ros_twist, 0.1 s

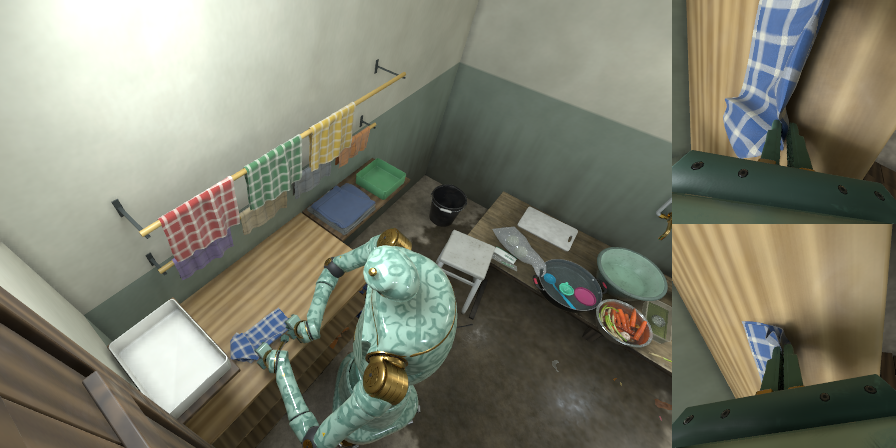R 425 -38 832, 51 -32 -80, -67 43 -60, 3. L 508 90 830, 50 -35 -80, -68 41 -60, 10. Base. Camera 188 573 2275, 7 -64 -76, -99 -16 4

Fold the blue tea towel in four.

right_twist: {linear: {x: -0.012, y: 0.003, z: 0.005}, angular: {x: 0.02, y: 0.04, z: 0.00}}
right_gripper: {position: 0.011}
left_twist: {linear: {x: -0.006, y: 0.016, z: 0.008}, angular: {x: 0.06, y: 0.02, z: 0.00}}
left_gripper: {position: 0.025}
cmd_vel: {linear: {x: 0.000, y: 0.000}, angular: {z: 0.00}}
